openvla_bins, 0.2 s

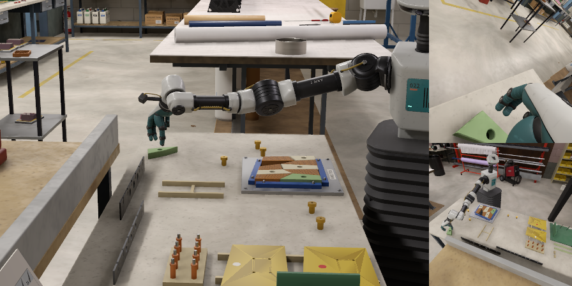R -197 -13 2411, 0 96 27, -47 -24 85, 57, tips 15 10 125, 24 83 126, 6 83 125, -10 40 66, -22 39 59. Base. Camera 1473, 1 -96 -27

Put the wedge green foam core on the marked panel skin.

128 128 128 128 128 128 152 128 128 128 128 128 128 128 128 128 128 128 128 128 128 128 128 128 128
